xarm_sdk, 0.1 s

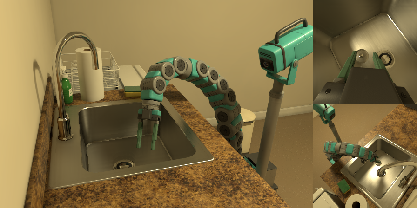R 539 196 117, 25 47 -84, 82 -56 -7, 46. Camera 755 1063 705, -26 -87 -42, -96 28 1
arm.set_servo_cartesian([539.4, 195.5, 116.7, -175.4, -32.3, 53.3])
arm.set_gripper_position(486)

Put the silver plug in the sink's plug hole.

arm.set_servo_cartesian([540.7, 194.1, 103.3, -179.5, -32.0, 58.9])
